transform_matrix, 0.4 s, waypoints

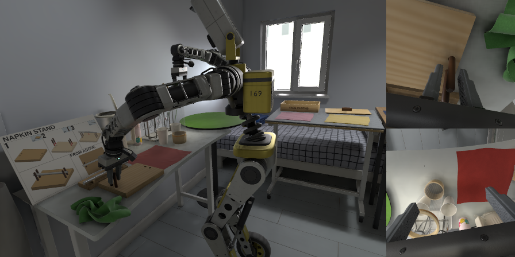R 374 -150 1107, 0 0 -100, 0 100 0, 110. L 453 372 811, 23 -4 -97, 18 98 0, 26. Base. Camera -188 1001 1240, 39 -88 -28, -92 -38 -7
right matrix: -1.000 0.000 0.000 0.374 0.000 1.000 0.000 -0.150 0.000 0.000 -1.000 1.107; gripper: 0.110
left matrix: -0.955 0.183 0.233 0.453 0.178 0.983 -0.043 0.372 -0.237 0.000 -0.972 0.811; gripper: 0.026
base: 0.000 0.000 0.000

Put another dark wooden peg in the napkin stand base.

left matrix: -0.955 0.183 0.233 0.453 0.178 0.983 -0.044 0.372 -0.237 0.000 -0.971 0.815
